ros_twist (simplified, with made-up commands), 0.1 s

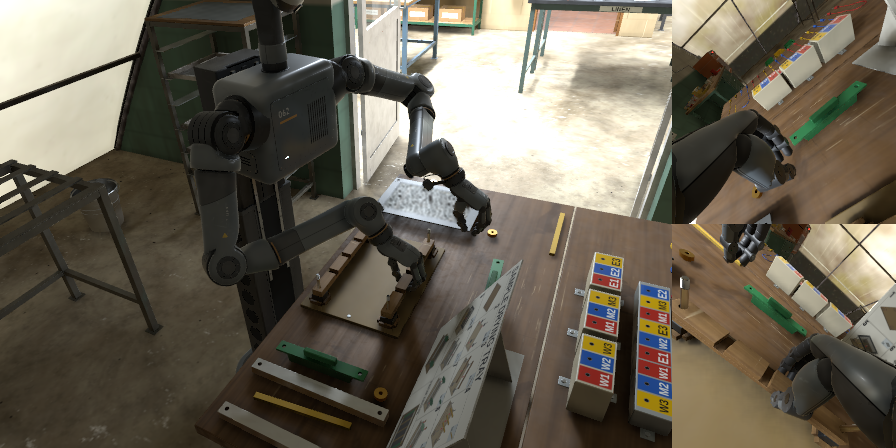R 426 4 50, 1 0 -100, 97 22 1, 22, tips 17 28 123, 25 66 124, 6 66 124, -14 66 121. L 495 215 110, 0 0 -100, -98 -18 0, 11, tips 17 -33 123, 25 -61 124, 6 -61 124, -14 -61 121. Base. Camera 920 -827 893, -54 62 -57, 78 62 -6

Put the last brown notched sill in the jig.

right_twist: {linear: {x: 0.000, y: 0.000, z: 0.000}, angular: {x: 0.00, y: 0.00, z: 0.00}}
right_gripper: {position: 0.008}
right_thumb: {thumb_x: 0.000, thumb_y: 0.000, thumb_z: 0.000}
right_index: {index_x: 0.000, index_y: 0.000, index_z: 0.000}
right_middle: {middle_x: 0.000, middle_y: 0.000, middle_z: 0.000}
right_ring: {ring_x: 0.000, ring_y: 0.000, ring_z: 0.000}
left_twist: {linear: {x: 0.000, y: 0.000, z: 0.000}, angular: {x: 0.00, y: 0.00, z: 0.00}}
left_gripper: {position: 0.014}
left_thumb: {thumb_x: -0.001, thumb_y: 0.012, thumb_z: 0.005}
left_index: {index_x: -0.004, index_y: -0.018, index_z: 0.009}
left_middle: {middle_x: 0.000, middle_y: 0.000, middle_z: 0.000}
left_ring: {ring_x: 0.000, ring_y: 0.000, ring_z: 0.000}
cmd_vel: {linear: {x: 0.000, y: 0.000}, angular: {z: 0.00}}
